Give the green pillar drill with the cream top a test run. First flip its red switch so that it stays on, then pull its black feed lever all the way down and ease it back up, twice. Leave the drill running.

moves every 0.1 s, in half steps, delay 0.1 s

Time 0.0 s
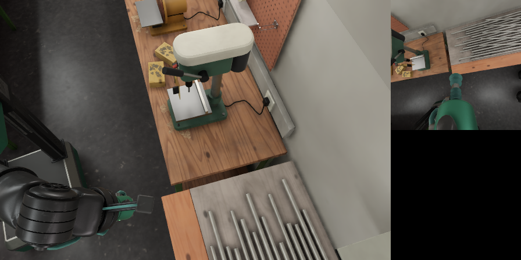C563 R476634279555581522529506405040e429605278

hold
R500504509496496497500
R499512523490490494500
R496522543485486490500
R496532559484484488500
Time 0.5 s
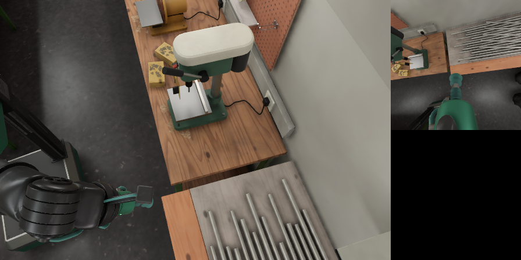C563 R476636283556580521534501406040e429607280

R497540573484484488500
R496546584484484488500
R496546591485484490500
R496548591483482489500
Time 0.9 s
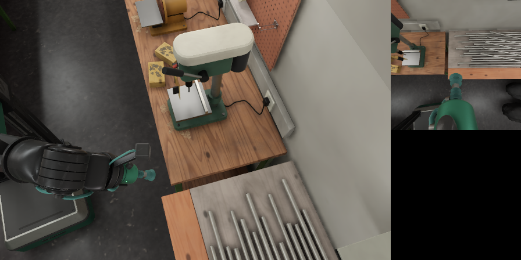C563 R476645300561577519545486412040e425616296

R496550591483482489500
R495548590484484488500
R496548591484484488500
R496548591485484490500
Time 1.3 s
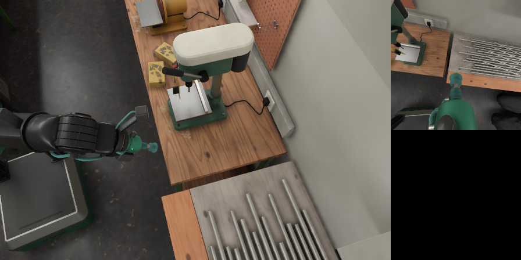C563 R475656320565574517554471421040e421627315

R498548591485484490500
R496548591484482488500
R495548590483482489500
R496548591483484489500
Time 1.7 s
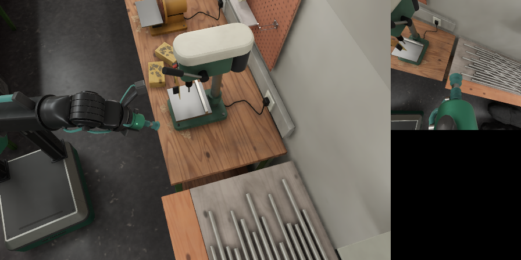C563 R474666340569570517560457433040e417639333

R498548591484484488500
R498550591484484488500
R498550591485484490500
R496550591485482490500
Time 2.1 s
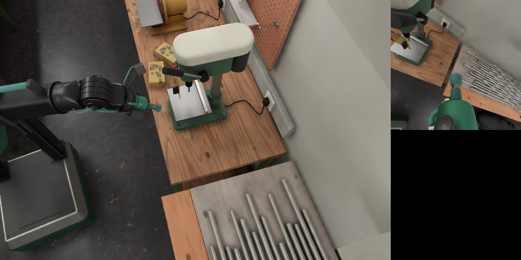C563 R473677360573567517563444447040e414650350

R496548591484482488500
R497546589484484488500
R498548591485484490500
R499548592484484491500
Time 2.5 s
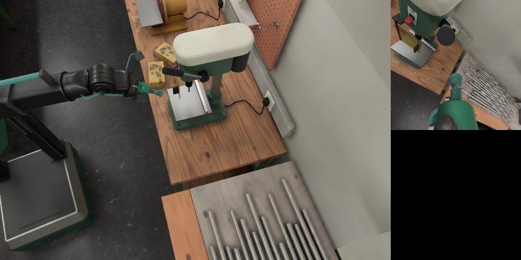C563 R473688381576562518564433462040e412661367

R498550591483482489500
R498550591484482488500
R500548587485484490500
R501544580488486491500
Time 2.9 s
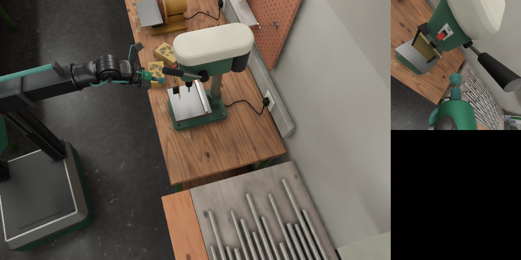C563 R472699401579558521562424480040e410673383

R502538570489488492500
R502530554493492495500
R502518536
R502512520
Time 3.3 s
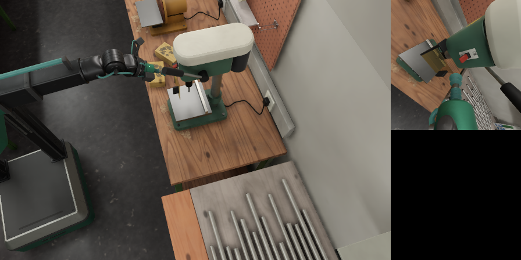C563 R473707415580556523559420490040e410681395

R499506507
hold
R500498500
hold
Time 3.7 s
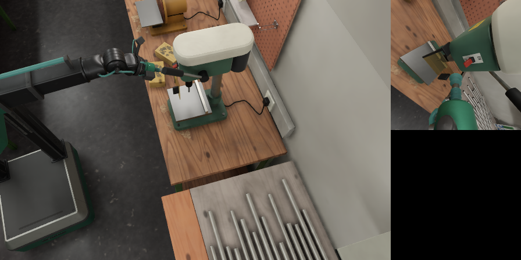C563 R473708416580556523559420490040e411682398

hold
R504504503
R509510509
R520516512500502500500
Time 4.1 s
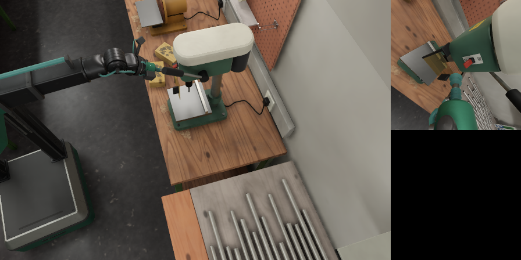C563 R473709417580556523559420490040e411683398

R531520515
R530512513
R523498508
R514484504
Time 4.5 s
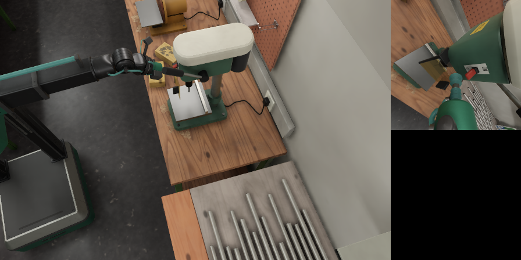C563 R479712420580556522559420489040e417685401

R504474500
R499472498
R499474498
R497478499
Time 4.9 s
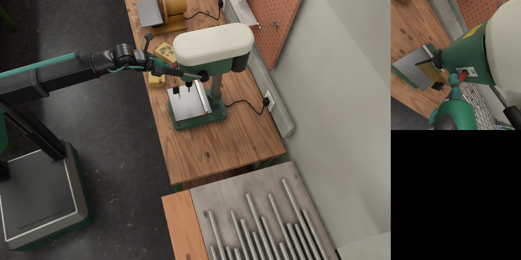C563 R480707420580556522559420489040e418682401

R493484499
R485486494
R473486488
R469474481499500503500
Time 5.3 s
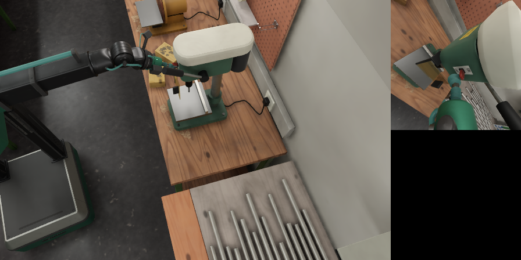C563 R479704419580556522559420489040e417679401

R474458478498500508500
R488444479495500512500
R500430479496500514500
R511422474496500514500
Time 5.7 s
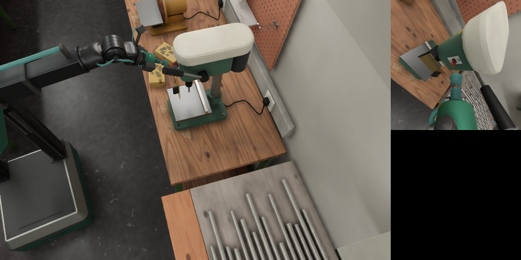C563 R474693415576562521564424491040e413670398

R520426471496500514500
R530432463496500514500
R537442455498500513500
R535462451498500513500
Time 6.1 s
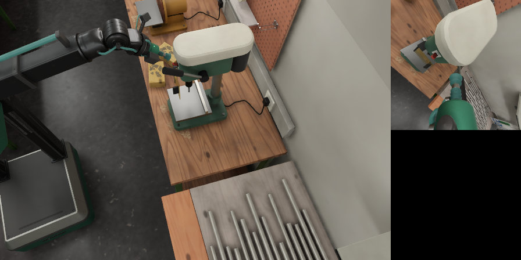C563 R479678407569570519572431493040e421652393

R527486451496500514500
R518500463496500509500
R508504477
R502504487
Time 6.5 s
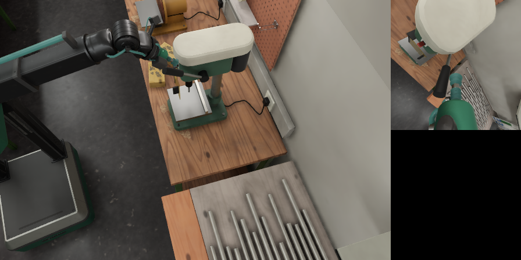C563 R485675398563575518577436495040e430645385

hold
hold
hold
hold
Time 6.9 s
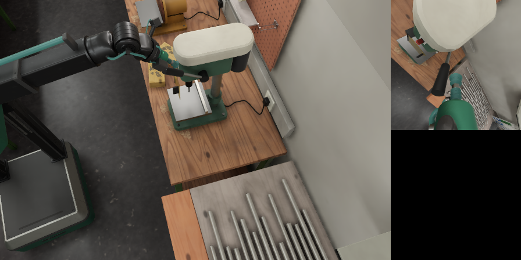C563 R485675397563575517577436495040e430645384

R492506498
R484514495
R476524493
R470536491501500497500
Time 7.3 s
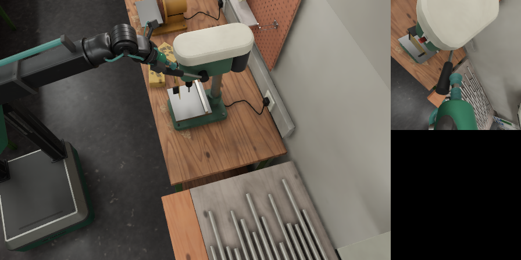C563 R482677397564575517577436495040e429647384

R465554490502500495500
R460572490503500494500
R463582491503500494500
R468590492501500493500
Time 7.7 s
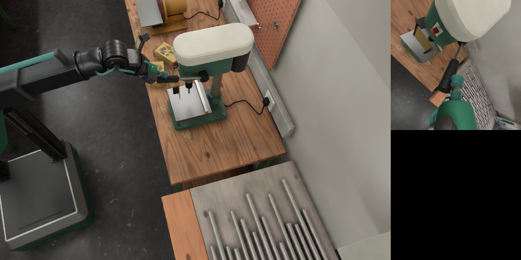C563 R475689394567572519574433493040e420657381

R479594496501500493500
R488600500502498492500
R501602502503498494500
R512600505502500495500
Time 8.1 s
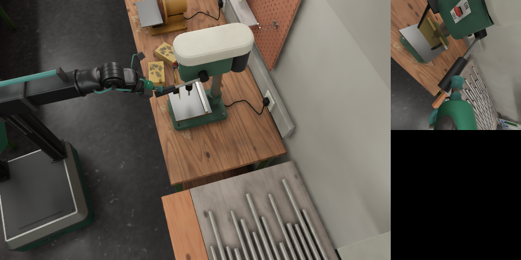C563 R471708393571567520570429493040e413675379

R524594507501500493500
R534592511501500493500
R539582513502500495500
R540568514503500496500
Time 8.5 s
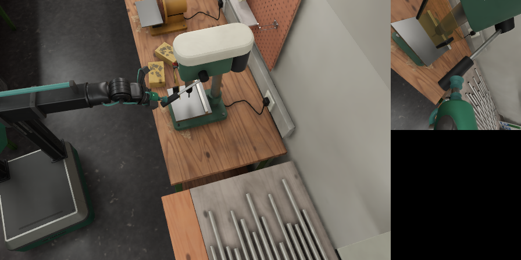C563 R475725394575563520566425492040e415692380

R536554512501500497500
R532546512501500497500
R526538511
R523532508
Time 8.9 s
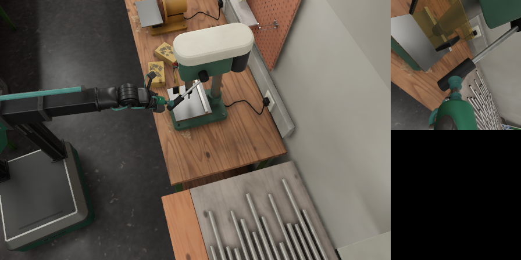C563 R480732396576561521564424491040e419700381

hold
hold
hold
R505516504
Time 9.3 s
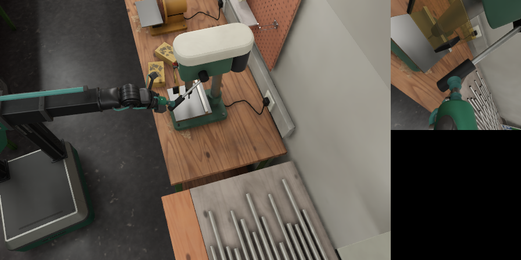C563 R481732396576561521564424491040e421701381

R497506502
R486490499499500503500
R480476497497500504500
R477462496497500504500
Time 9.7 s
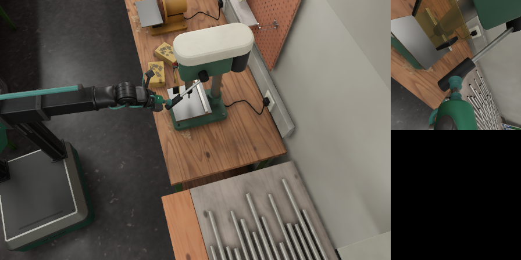C563 R477728395575563521566425491040e418698380

R478452498498500505500
R483442498499500507500
R490438499498500508500
R497436502497500506500
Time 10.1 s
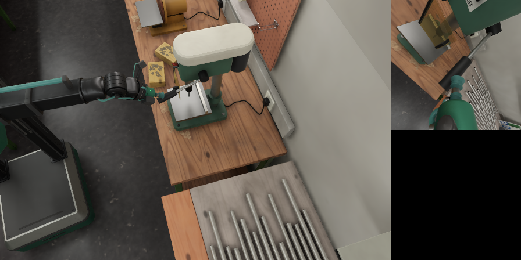C563 R472714393572566520569428492040e413685379

R500432504498500505500
R507434505499500507500
R512434505498500508500
R517436506497500506500
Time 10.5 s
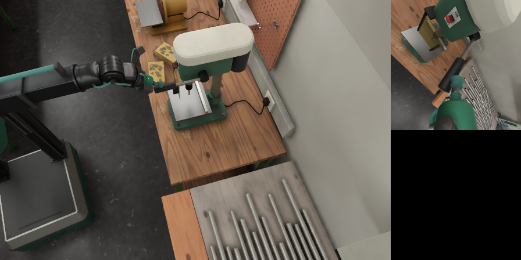C563 R472697394568570519572431493040e415669380

R523442508498500505500
R524450510498500505500
R524458510498500505500
R525464509
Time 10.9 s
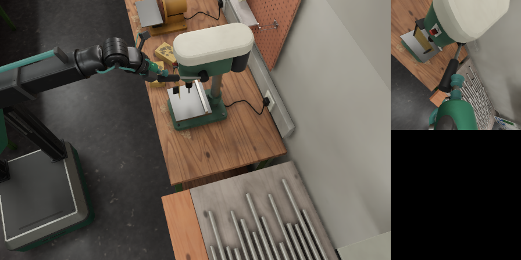C563 R477684395565573518575434494040e421655381

R524470510499500503500
R520478507499500503500
R517484506499500503500
R514488504
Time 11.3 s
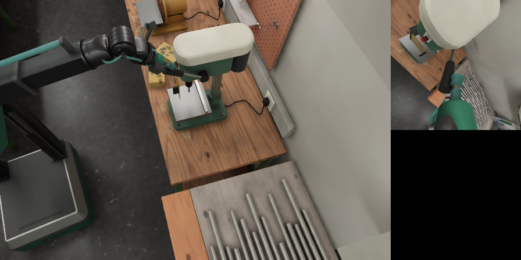C563 R482677397564575518577436494040e427648383

R511490503
R497502499
R486514496
R475530491501500497500
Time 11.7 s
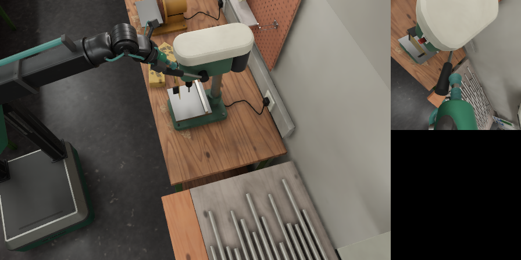C563 R483677397563575518577436494040e429646384

R465546490500500496500
R460564490502500495500
R460580490503500494500
R466590492503500494500
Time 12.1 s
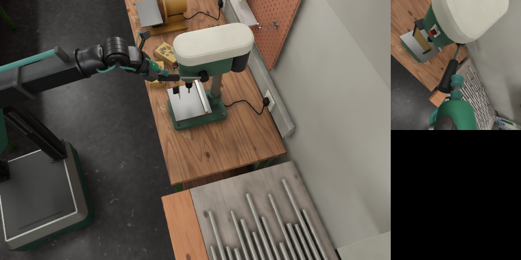C563 R476687395566572518574433494040e421655382

R474596494501500493500
R485600497501500493500
R496604500502500492500
R509602504502498492500
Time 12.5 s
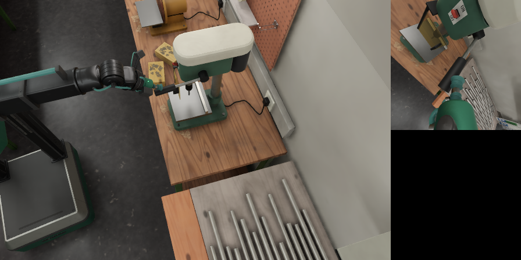C563 R471705393571568519570429492040e414673380

R522602506502498495500
R533594509502500495500
R539586513502500495500
R540572514502500495500
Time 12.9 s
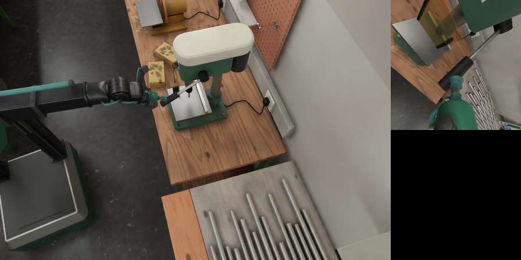C563 R475723394574564521566426492040e414691380

R539560513502500495500
R535550510
R530540509
R524534507
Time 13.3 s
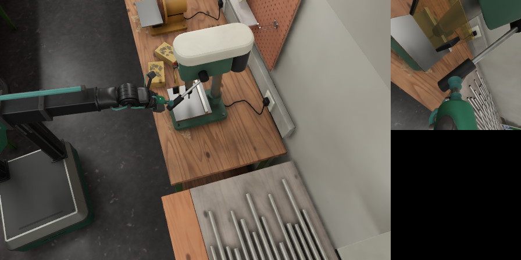C563 R480732396576561521564424491040e419700381

R517528506
R508520502
R500512500
R489494497498500501500
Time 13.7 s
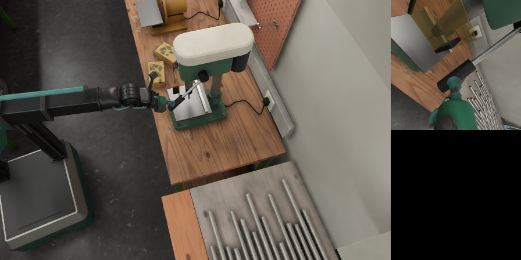C563 R481732396576562521564424491040e421701381

R479478496499500503500
R477464495498500505500
R477452495498500505500
R480444497498500505500
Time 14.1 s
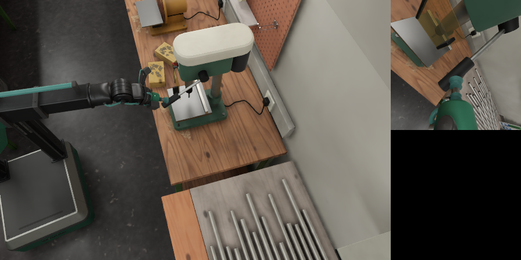C563 R474723394574564520567426492040e415693380

R487440498499500507500
R496434500499500507500
R501434502497500506500
R507430505497500506500
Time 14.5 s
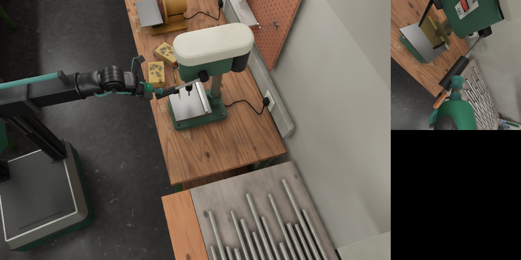C563 R471706393571568520570429492040e413678379

R511434508498500508500
R516436507
R520444507498500505500
R523448508498500505500
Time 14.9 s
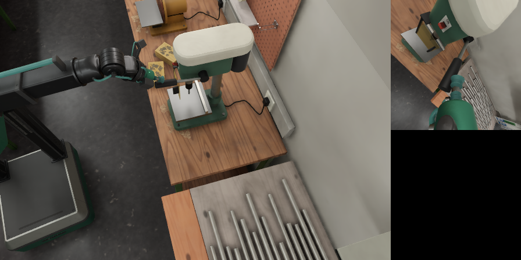C563 R474690394567572519573432494040e417663380

R524458510498500505500
R524464510498500505500
R525468509
R524474507499500503500
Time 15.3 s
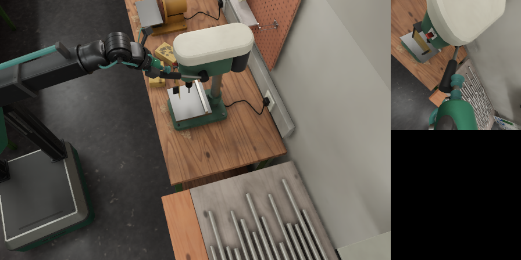C563 R479680396564574518576435494040e424651382

R520478507
R516474505500500500500
R511466503502500495500
R497456499502500495500
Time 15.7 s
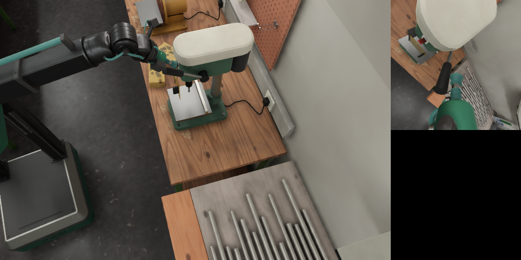C563 R484674397564575518576436494040e429646384

R486452496502500495500
R478450494501500493500
R472454490502500492500
R466460489503500494500
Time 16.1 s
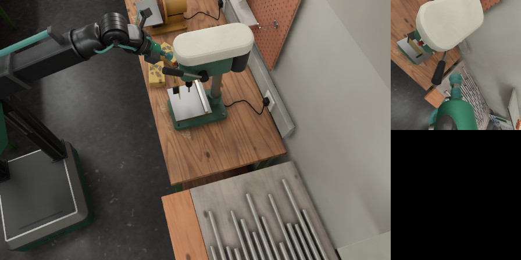C563 R480664396568571518573432494040e425638383

R465462490502500495500
R471472493502500495500
R480484497502500495500
R492492498
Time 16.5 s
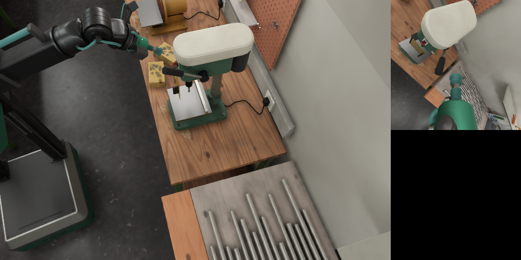C563 R473657394571568520570429492040e417633380

hold
hold
hold
hold
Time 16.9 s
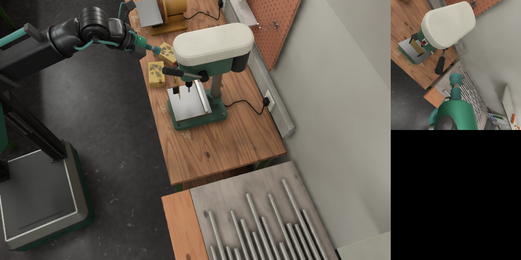C563 R473656394571567520569428492040e416632380

hold
hold
hold
hold
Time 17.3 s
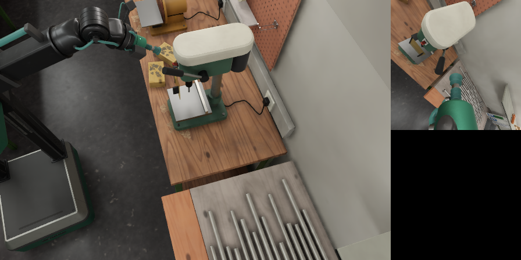C563 R473656394571567520569428492040e416633380

hold
hold
hold
hold
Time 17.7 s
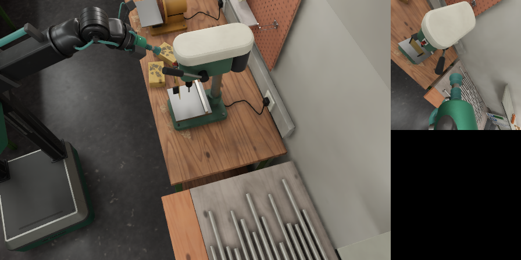C563 R473656394571567520569428492040e416633380

hold
hold
hold
hold
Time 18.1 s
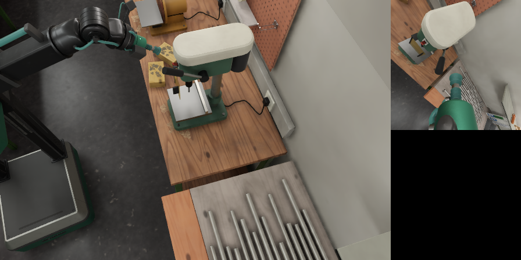C563 R473656394571567520569428492040e416633380

hold
hold
hold
hold
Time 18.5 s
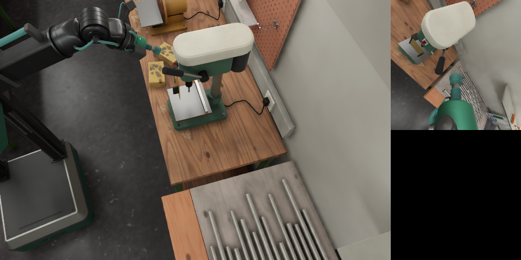C563 R473656394571567520569428492040e416633380

done
